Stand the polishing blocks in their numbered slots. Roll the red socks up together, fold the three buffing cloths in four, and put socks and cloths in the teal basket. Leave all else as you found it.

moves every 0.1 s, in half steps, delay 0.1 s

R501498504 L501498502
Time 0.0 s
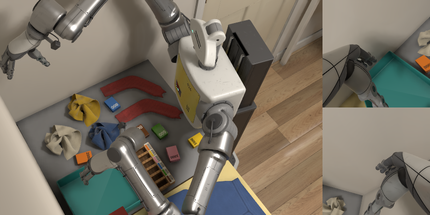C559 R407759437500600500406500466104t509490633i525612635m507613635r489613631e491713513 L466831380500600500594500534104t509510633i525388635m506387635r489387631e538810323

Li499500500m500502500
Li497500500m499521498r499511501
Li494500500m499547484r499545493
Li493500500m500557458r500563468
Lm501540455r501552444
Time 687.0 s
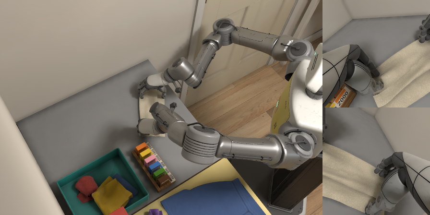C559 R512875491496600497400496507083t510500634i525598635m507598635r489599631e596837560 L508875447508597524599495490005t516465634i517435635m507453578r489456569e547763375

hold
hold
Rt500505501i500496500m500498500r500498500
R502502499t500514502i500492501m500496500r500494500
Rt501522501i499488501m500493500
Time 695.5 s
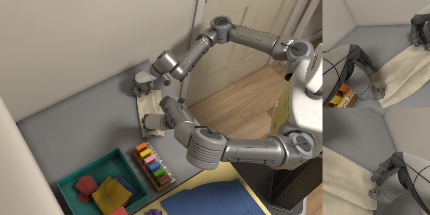C559 R502875495505600497400505493020t516533634i525569635m507569635r489569632e591831558 L513865447502597524600500491031t513483634i517419635m506453579r489457570e550758370

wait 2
R503500501t500498500i500501500m500503501r500502500
R504502501i500502500
R504502501501500502500t500497500i500502500m500505501r500502500
R504502501
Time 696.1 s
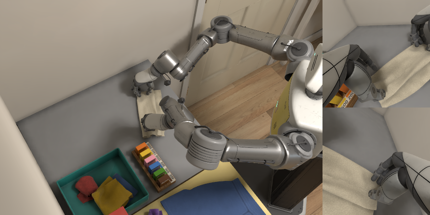C559 R502875495505600497400504493023t515531634i525570635m507570635r489571632e592831558 L513865447502597524600500491034t513484634i516415636m506453580r489457571e550758370

R506502500501500502500t499496500i500503500m500506501r500503500
R506502500r500502500
R506500500t499495500i500505500m500507501r500503500
R506500500m500506502
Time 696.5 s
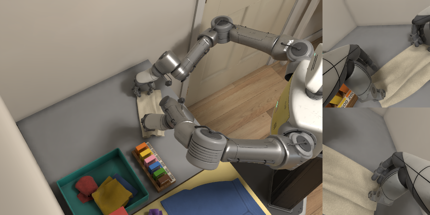C559 R503875495503600497400503493028t515529634i525573635m506573635r489574632e592831558 L513865447502597524600500491034t513484634i516415636m506453580r489457571e550758370

R506502500t499494500i500504500m500508502r500503500
R506502500t500498500
R507502502t500498500i500502500m500508501r500503500
R506502500m500507501
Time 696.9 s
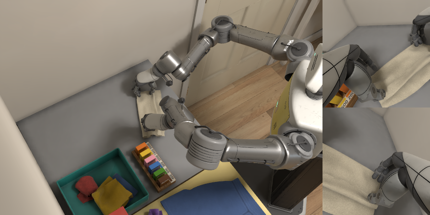C559 R503875495503600497400503493038t514523634i525577635m506578635r489577632e593831559 L513865447502597524600500491034t513484634i516415636m506453580r489457571e550758370

R506502500t500498500i500503500m500508501r500503500
R506502500i500502500m500506501
R506502500t499497500i500503500m500507501r500504500
R506502500
